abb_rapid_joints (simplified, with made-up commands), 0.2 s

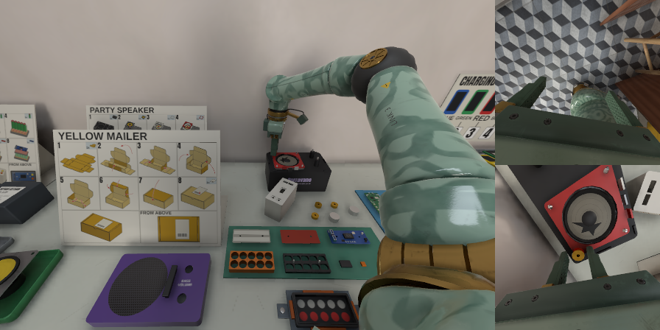R joints -33 130 15 65 157 -84 162, 547 -550 933, 1 0 -100, -52 86 -1, 34. L joints 47 66 -71 114 78 -81 83, 380 327 640, 0 -1 -100, 17 -99 0, 110. Torso joints 216. Base. Head -44 34. Camera 185 -62 1268, 60 -58 -56, -69 -72 0
T_ROB_R: MoveAbsJ [-32.6,130.2,14.6,64.7,157.1,-83.8,162.1], v10, fine, tool0;
T_ROB_R: g_MoveTo 33.7;
T_ROB_L: MoveAbsJ [46.5,65.8,-71.1,113.6,78.1,-80.8,83.5], v10, fine, tool0;
T_ROB_L: g_MoveTo 110.0;
Set_torso [216.1];
Set_base [0.0,0.0,0.0];
Set_head [-43.9,34.0];

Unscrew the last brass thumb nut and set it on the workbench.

T_ROB_R: MoveAbsJ [-32.3,129.0,16.5,65.6,154.7,-84.2,154.6], v40, fine, tool0;
T_ROB_R: g_MoveTo 0.0;
Set_base [0.2,-0.1,0.0];
